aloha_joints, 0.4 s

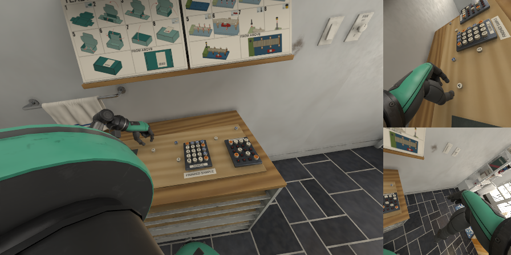R joints 130 29 -71 89 -96 106 -122, 482 -72 1281, 0 0 -100, 100 0 0, 96, tips 15 -12 123, 21 106 124, 4 106 125, -13 107 122, -28 104 102. L joints -26 32 61 107 76 -82 -47, 277 562 830, 1 1 -100, -97 25 -1, 13, tips 15 -27 124, 15 -66 125, 7 -44 74, -10 -40 66, -22 -39 60. Torso joints 224. Base. Head 43 34. Camera 129 60 1283, 51 56 -65, 67 -73 -10
[-0.461, 0.565, 1.067, 1.872, 1.326, -1.433, -0.827, 0.14, 0.015, -0.027, 0.124, 0.015, -0.066, 0.125, 0.007, -0.044, 0.074, -0.010, -0.040, 0.066, -0.022, -0.039, 0.060, 2.262, 0.510, -1.231, 1.550, -1.670, 1.856, -2.131, 1.00, 0.015, -0.012, 0.123, 0.021, 0.106, 0.124, 0.004, 0.106, 0.125, -0.013, 0.107, 0.122, -0.028, 0.104, 0.102, 0.224, 0.000, 0.000, 0.000, 0.750, 0.601]

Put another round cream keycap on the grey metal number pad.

[-0.597, 0.517, 1.344, 1.640, 1.498, -1.624, -1.241, 0.14, 0.015, -0.027, 0.124, 0.015, -0.067, 0.125, 0.007, -0.044, 0.074, -0.010, -0.040, 0.066, -0.021, -0.039, 0.060, 2.262, 0.510, -1.232, 1.550, -1.671, 1.856, -2.131, 1.00, 0.015, -0.012, 0.123, 0.021, 0.106, 0.124, 0.004, 0.106, 0.125, -0.013, 0.107, 0.122, -0.028, 0.104, 0.102, 0.224, 0.000, 0.000, 0.000, 0.750, 0.601]
